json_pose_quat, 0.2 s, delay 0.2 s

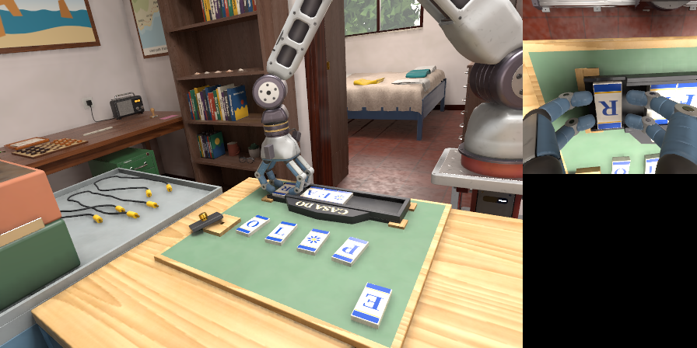R 569 -428 21, 1 6 -100, 1 100 6, 42, tips 18 -29 131, 18 28 130, -18 28 130, -18 -29 130. Base. Camera 1200 -4 369, -73 -58 -36, -58 81 -12
{"arm": {"position": [0.569, -0.428, 0.021], "rotation": [0.003, 0.005, 1.000, 0.030], "gripper": 0.042, "thumb": [0.018, -0.029, 0.131], "index": [0.018, 0.028, 0.130], "middle": [-0.018, 0.028, 0.130], "ring": [-0.018, -0.029, 0.130]}, "base": [0.000, 0.000, 0.000]}

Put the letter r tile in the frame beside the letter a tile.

{"arm": {"position": [0.569, -0.400, 0.024], "rotation": [-0.001, 0.003, 0.997, 0.076], "index": [0.018, 0.029, 0.131], "middle": [-0.018, 0.028, 0.131], "ring": [-0.018, -0.029, 0.131]}}
